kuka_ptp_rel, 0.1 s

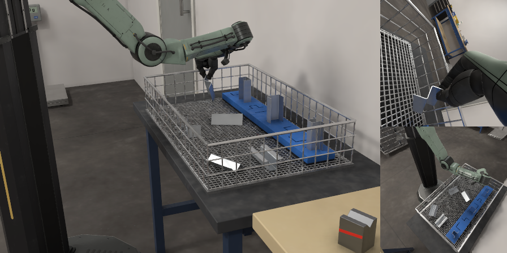R joints -34 34 64 57 -108 -121, 437 459 138, -9 46 -88, -93 28 24, 0, tips 19 47 149, 22 65 150, 8 53 83, -13 49 74. Torso joints 649. Base. Camera 709 -1371 644, -17 92 -36, 98 17 -4

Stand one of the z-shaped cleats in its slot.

PTP_REL {A1 0.03, A2 0.00, A3 0.68, A4 0.06, A5 0.17, A6 1.51}
SET_thumb({thumb_x 1.3, thumb_y 5.5, thumb_z -1.5})
SET_index({index_x 1.2, index_y -3.7, index_z -0.3})
